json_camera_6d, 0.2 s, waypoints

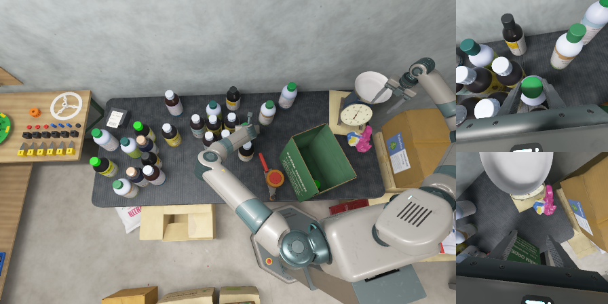R 793 -238 1256, -10 45 89, 76 61 -23, 80. L 104 -151 1453, 0 -21 98, 100 -3 -1, 53. Base. Camera 2279, -2 -32 -95
{"right": {"position": [0.793, -0.238, 1.256], "rotation": [0.646, -0.651, 0.399, 0.757, 0.613, -0.225], "gripper": 0.080}, "left": {"position": [0.104, -0.151, 1.453], "rotation": [-0.036, -0.976, -0.213, 0.999, -0.034, -0.012], "gripper": 0.053}, "base": [0.000, 0.000, 0.000]}

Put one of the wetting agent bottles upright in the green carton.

{"right": {"position": [0.793, -0.238, 1.256], "rotation": [0.646, -0.651, 0.399, 0.757, 0.613, -0.225], "gripper": 0.080}, "left": {"position": [0.104, -0.153, 1.447], "rotation": [-0.036, -0.977, -0.212, 0.999, -0.034, -0.011], "gripper": 0.043}, "base": [0.000, 0.000, 0.000]}
